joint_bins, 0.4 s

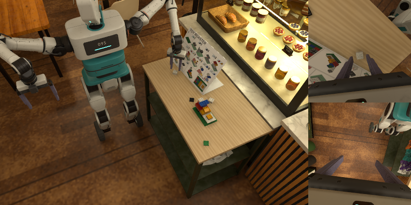R joints -9 119 25 107 -59 95 -153, 365 -392 1150, 0 0 -100, 0 100 0, 128. L joints 58 121 -99 130 -102 51 -32, 160 492 849, 1 0 -100, -68 -73 -1, 52. Torso joints 398. Base. Camera 1301 -147 2146, -56 22 -80, 39 92 -2

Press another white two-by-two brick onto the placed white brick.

128 128 128 128 128 128 128 255 126 121 121 124 120 121 131 103 128 128 128 128
